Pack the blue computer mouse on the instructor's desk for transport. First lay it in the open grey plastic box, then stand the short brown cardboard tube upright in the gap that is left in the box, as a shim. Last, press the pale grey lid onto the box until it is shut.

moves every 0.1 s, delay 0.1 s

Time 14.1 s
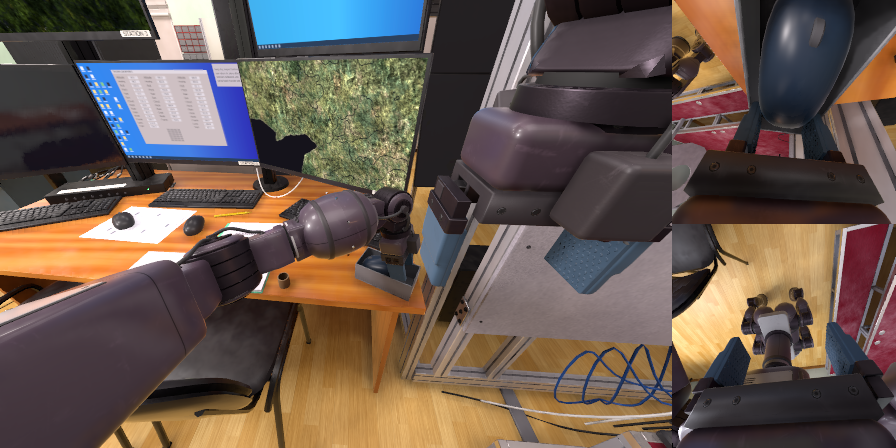C534 R533534285500600500600500494094e612519301 L542606352525596485552500585050e455567317

L498508501
L499504501
hold
hold
hold
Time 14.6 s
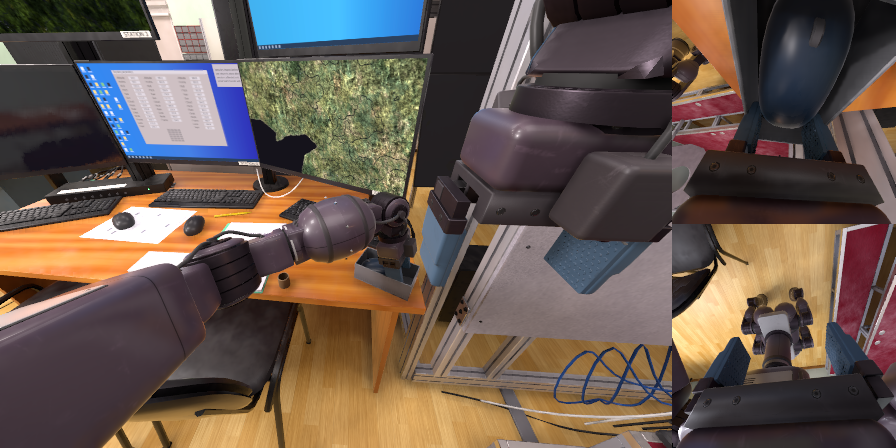C534 R533535285500600500600500494094e612519301 L541609353525596485552500586050e454568317

L500500500
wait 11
L500500500500500500510
hold
hold
hold
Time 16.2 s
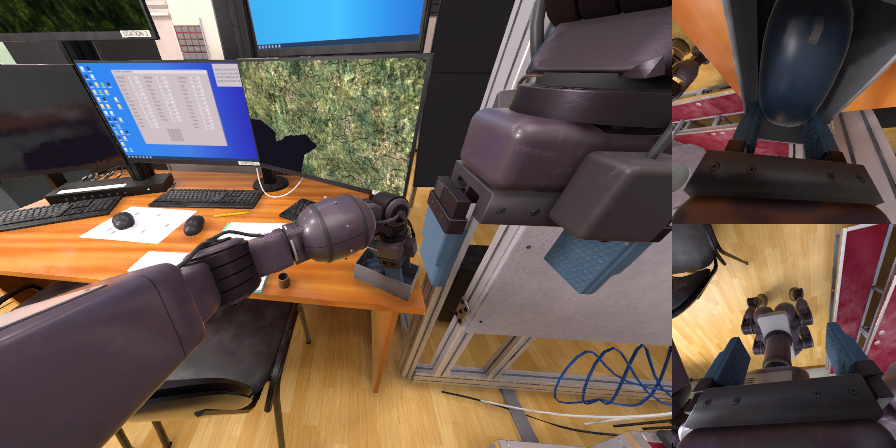C534 R533534285500600500600500494094e612519301 L541609353525596485552500586054e454568317

L500500500500500500497
hold
hold
L500500500500500500492
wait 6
L500499500
L500491500
